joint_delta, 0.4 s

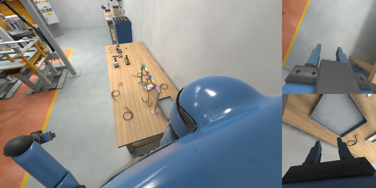R joints 67 -1 123 2 -93 -8, 256 -602 195, 22 -42 -88, 85 52 -4, 47. L joints 10 13 120 0 -100 -20, 567 299 275, 52 9 -85, -13 -98 -18, 47. Torso joints 778. Base. Head -38 50. Camera 90 -48 880, 51 -39 -77, -61 -79 0

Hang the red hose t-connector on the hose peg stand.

R499499502499500501500 L501500498501501499500 B492449567
